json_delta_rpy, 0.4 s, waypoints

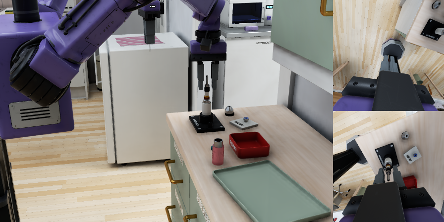R 509 -70 123, 0 0 -100, 96 -27 0, 27. L 404 157 216, 0 0 -100, 0 -100 0, 5. Base. Camera 90 -1077 467, 26 89 -36, 96 -29 -2

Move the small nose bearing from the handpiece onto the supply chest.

{"right": {"position": {"x": -1.3, "y": 0.3, "z": 4.9}}, "left": {"position": {"x": -0.7, "y": -0.1, "z": 0.4}, "rotation": {"roll": 0.0, "pitch": -0.1, "yaw": 0.0}, "grip": 0.00}, "base": {"forward": 0.1, "left": 0.0, "turn_left": 0.0}}
